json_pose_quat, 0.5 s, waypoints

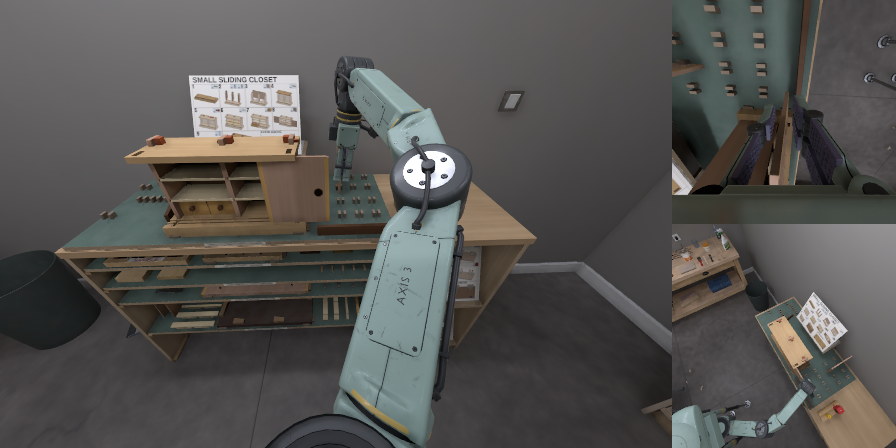R 863 -56 230, 8 10 -99, -100 -1 -8, 22. Base. Camera 242 -5 511, 80 -4 -60, -6 -100 0
{"arm": {"position": [0.863, -0.056, 0.230], "rotation": [0.065, -0.711, 0.701, 0.007], "gripper": 0.022}, "base": [0.000, 0.000, 0.000]}

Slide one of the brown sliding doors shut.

{"arm": {"position": [0.853, -0.051, 0.182], "rotation": [0.250, -0.706, 0.659, 0.066]}}
